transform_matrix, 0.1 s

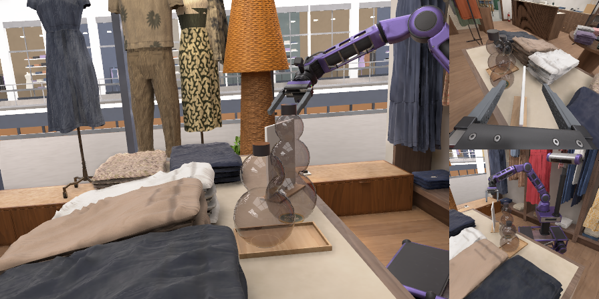R 548 287 258, -5 87 -49, 100 6 -1, 80. Camera -57 1247 401, 65 -73 -22, -75 -65 -6
matrix: -0.019 0.998 -0.054 0.548 0.486 0.057 0.872 0.287 0.874 -0.010 -0.486 0.258; gripper: 0.080

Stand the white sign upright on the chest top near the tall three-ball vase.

matrix: -0.020 0.998 -0.056 0.550 0.485 0.058 0.872 0.263 0.874 -0.010 -0.485 0.284
